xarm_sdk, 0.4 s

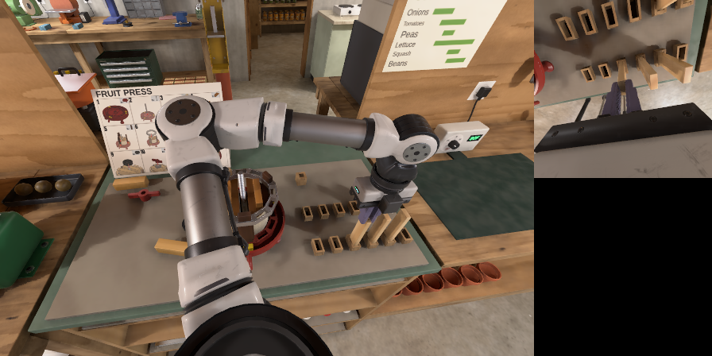R 516 -287 1024, 0 0 -100, 0 -100 0, 11. Base. Camera 250 -11 1469, 69 -10 -72, -14 -99 0
arm.set_servo_cartesian([515.5, -286.8, 1024.2, 179.7, 0.3, -0.1])
arm.set_gripper_position(84)
base.move(0.0, 0.0, 0.0)

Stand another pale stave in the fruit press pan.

arm.set_servo_cartesian([522.6, -273.3, 1103.1, 179.7, 0.2, -0.6])
arm.set_gripper_position(0)
base.move(0.1, 0.0, 0.0)
